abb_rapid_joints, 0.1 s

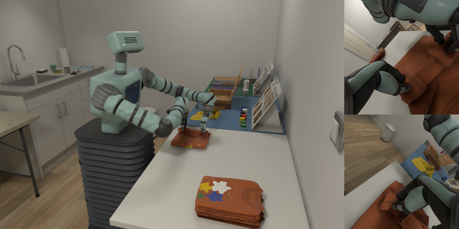R joints 71 10 -68 94 83 -80 25, 349 165 48, 0 -11 -99, 1 99 -11, 3, tips 12 25 105, 18 39 104, 5 41 106. L joints 46 51 -37 95 119 -82 -32, 476 153 48, -1 -10 -99, 1 99 -10, 1, tips 13 -31 105, 18 -45 105, 5 -45 106. Torso joints 226. Base. Camera 707 -1239 690, -27 90 -35, 96 28 -3
T_ROB_R: MoveAbsJ [71.4,9.8,-67.7,93.7,82.8,-79.6,25.3], vmax, fine, tool0;
T_ROB_R: g_MoveTo 2.6;
T_ROB_R: Set_thumb [11.7,25.0,104.7];
T_ROB_R: Set_index [17.6,38.9,104.4];
T_ROB_R: Set_middle [5.1,41.3,105.6];
T_ROB_L: MoveAbsJ [45.8,50.6,-37.4,95.2,119.4,-81.6,-31.8], vmax, fine, tool0;
T_ROB_L: g_MoveTo 1.3;
T_ROB_L: Set_thumb [13.2,-31.3,105.2];
T_ROB_L: Set_index [17.6,-45.2,105.0];
T_ROB_L: Set_middle [4.6,-45.2,105.9];
Set_torso [226.1];
Set_base [0.0,0.0,0.0];

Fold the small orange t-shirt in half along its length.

T_ROB_R: g_MoveTo 0.3;
T_ROB_R: Set_thumb [13.7,32.0,101.2];
T_ROB_R: Set_index [18.1,48.0,104.4];
T_ROB_R: Set_middle [4.3,51.3,105.1];
T_ROB_L: MoveAbsJ [45.8,50.7,-37.4,95.2,119.4,-81.5,-31.8], vmax, fine, tool0;
T_ROB_L: g_MoveTo 0.0;
T_ROB_L: Set_thumb [13.6,-33.8,101.7];
T_ROB_L: Set_index [17.4,-49.8,104.0];
T_ROB_L: Set_middle [3.4,-52.7,104.4];
